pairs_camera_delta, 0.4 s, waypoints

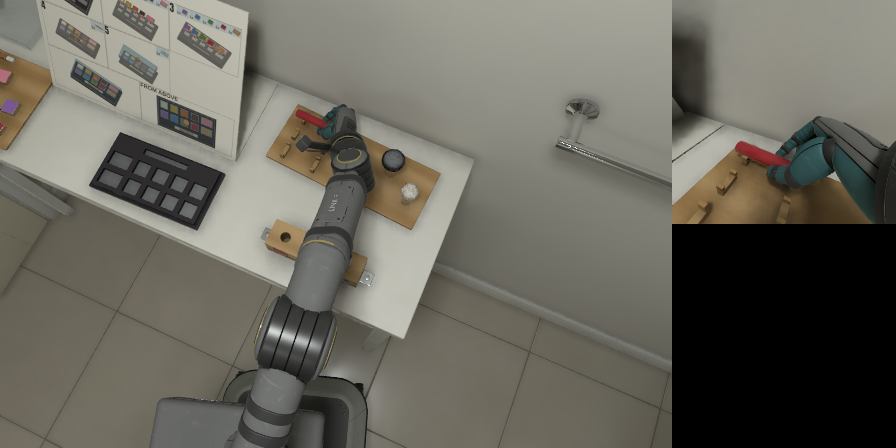R -23 -195 1019, -49 -8 87, 47 -86 19, 5, tips 13 26 104, 14 51 106, 5 37 58. Camera 947, 0 -29 -96

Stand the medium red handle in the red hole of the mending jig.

position x=+0 y=-4 z=-14 grip=-5 thumb thumb_x=+1 thumb_y=+10 thumb_z=-3 index index_x=+1 index_y=-10 index_z=-4 middle middle_x=+0 middle_y=+0 middle_z=-3
